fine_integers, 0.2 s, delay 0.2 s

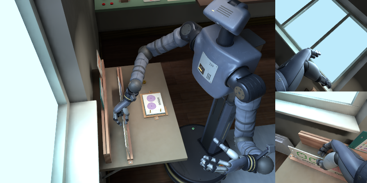R 577 -81 133, 5 48 -88, 95 -30 -12, 15, tips 15 32 125, 23 62 125, 6 62 125, -10 40 66, -21 39 60. L 391 380 443, 48 -87 13, -83 -50 -26, 96, tips 15 12 123, 21 -106 124, 4 -106 125, -13 -107 122, -28 -104 102. Camera 826 687 1313, -27 -60 -75, -90 43 -2
57664,-8067,13258,-22233,-15746,-4583,1530,1504,3197,12460,2345,6237,12540,644,6216,12511,-970,4023,6586,-2143,3881,5957,39148,38028,44330,13870,-10859,18433,9600,1501,1196,12309,2112,-10564,12424,395,-10617,12530,-1256,-10692,12153,-2815,-10437,10222

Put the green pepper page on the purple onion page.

57686,-7653,11609,-22234,-15745,-4596,0,1513,4069,12461,2351,5364,12545,643,5392,12512,-973,4031,6570,-2124,3876,5958,39158,38024,44331,13871,-10859,18437,9600,1501,1195,12309,2112,-10564,12424,394,-10617,12530,-1257,-10692,12153,-2816,-10437,10222
